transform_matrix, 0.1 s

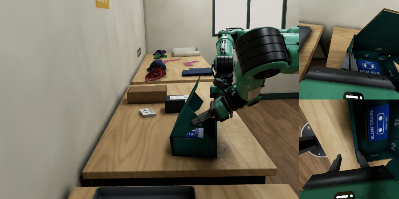R 467 -33 909, 1 8 -100, 100 0 1, 51. L 569 158 945, 86 0 -51, 0 -100 1, 2. Base. Camera 488 1194 1316, 23 -94 -26, -97 -22 -5
right matrix: -0.003 1.000 0.005 0.467 0.997 0.003 0.076 -0.033 0.076 0.005 -0.997 0.909; gripper: 0.051
left matrix: 0.506 0.001 0.863 0.569 0.009 -1.000 -0.004 0.158 0.863 0.009 -0.506 0.945; gripper: 0.002
base: 0.000 0.000 0.000

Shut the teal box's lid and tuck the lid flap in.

right matrix: -0.011 1.000 -0.007 0.453 0.999 0.011 0.035 -0.030 0.035 -0.006 -0.999 0.962
left matrix: 0.517 0.001 0.856 0.569 0.012 -1.000 -0.006 0.158 0.856 0.013 -0.517 0.942; gripper: 0.000
